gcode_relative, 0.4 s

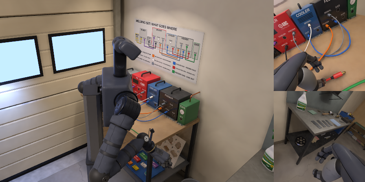R 289 -200 984, 16 10 -98, 86 -50 9, 23, tips 15 28 124, 24 66 126, 6 66 125, -10 41 66, -22 39 60. L 96 590 904, 13 -21 -97, -85 -53 0, 23, tips 15 -28 124, 24 -66 125, 6 -65 125, -9 -40 66, -21 -39 60. Base. Camera -27 -1143 1938, 13 89 -44, 99 -14 3

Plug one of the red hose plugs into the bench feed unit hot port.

T1 G91 G1 X0.0 Y0.0 Z0.0 A0.0 B0.0 C0.0 S23.1
T2 G91 G1 X19.9 Y-33.9 Z-45.7 A4.3 B0.4 C-2.2 S22.8
